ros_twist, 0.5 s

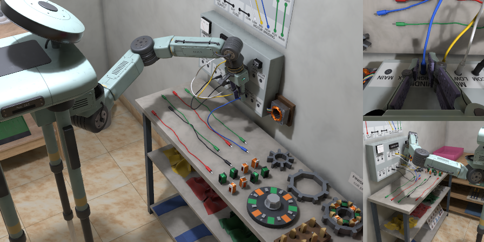R 829 -132 171, 27 0 -96, -1 100 -1, 18. Base. Camera -186 -1264 1223, 42 66 -62, 85 -53 1

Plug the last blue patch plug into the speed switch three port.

twist: {linear: {x: -0.032, y: -0.052, z: 0.058}, angular: {x: 0.16, y: 0.02, z: -0.42}}
gripper: {position: 0.039}
cmd_vel: {linear: {x: 0.000, y: 0.000}, angular: {z: 0.000}}
